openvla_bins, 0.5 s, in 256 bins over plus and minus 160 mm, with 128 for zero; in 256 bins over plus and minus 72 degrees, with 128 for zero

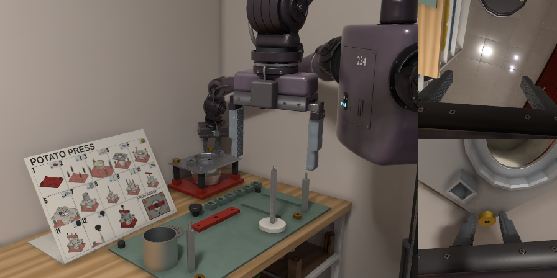R 7 34 1766, -8 76 65, -98 7 -20, 36. L 95 23 650, 1 97 26, 84 13 -53, 110. Base. Camera 615, -1 -97 -26

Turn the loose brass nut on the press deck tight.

130 127 129 127 44 105 84 128 128 128 128 128 128 255 128 128 128
